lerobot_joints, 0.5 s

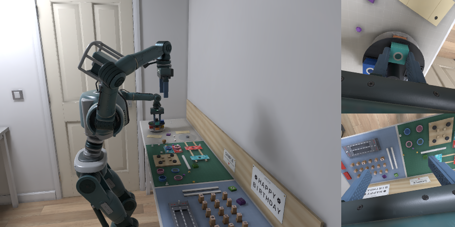R joints -9 140 45 95 -36 106 -142, 331 -252 1313, 0 0 -100, 0 100 0, 110. L joints 51 78 -57 72 84 -83 81, 411 590 896, 0 1 -100, -100 2 0, 31. Torso joints 407. Base. Camera 138 -1435 1551, 18 94 -27, 98 -19 0
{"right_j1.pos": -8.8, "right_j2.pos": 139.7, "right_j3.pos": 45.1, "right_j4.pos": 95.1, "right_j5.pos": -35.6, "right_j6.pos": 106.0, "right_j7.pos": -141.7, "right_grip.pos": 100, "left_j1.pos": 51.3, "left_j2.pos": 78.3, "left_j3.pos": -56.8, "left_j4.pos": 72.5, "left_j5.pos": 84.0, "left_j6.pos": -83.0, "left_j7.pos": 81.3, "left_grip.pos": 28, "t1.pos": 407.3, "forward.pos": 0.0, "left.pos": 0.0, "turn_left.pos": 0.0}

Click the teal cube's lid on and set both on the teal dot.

{"right_j1.pos": -8.8, "right_j2.pos": 139.7, "right_j3.pos": 45.1, "right_j4.pos": 95.1, "right_j5.pos": -35.6, "right_j6.pos": 106.0, "right_j7.pos": -141.7, "right_grip.pos": 100, "left_j1.pos": 51.2, "left_j2.pos": 78.3, "left_j3.pos": -56.8, "left_j4.pos": 72.6, "left_j5.pos": 84.0, "left_j6.pos": -82.9, "left_j7.pos": 81.3, "left_grip.pos": 39, "t1.pos": 407.2, "forward.pos": 0.1, "left.pos": -0.2, "turn_left.pos": 0.0}
